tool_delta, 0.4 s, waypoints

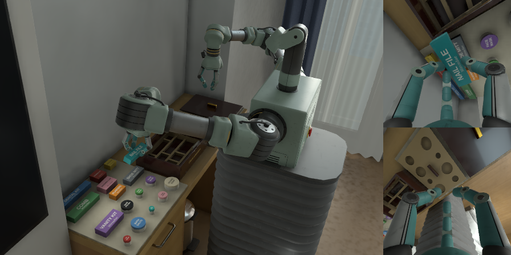R 124 758 1603, 0 100 0, 100 0 -9, 26, tips 0 -21 147, 18 10 147, -18 10 147. L -179 853 1216, -24 97 9, 87 26 -42, 26, tips 0 38 147, 11 -7 147, -10 -7 146. Base. Camera 985, 3 52 85, 100 -5 0

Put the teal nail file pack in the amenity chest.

R501500500500500500501t500499500i500500500m500500500 L683512525527498501497t500496499i500502500m501502500 B500500500
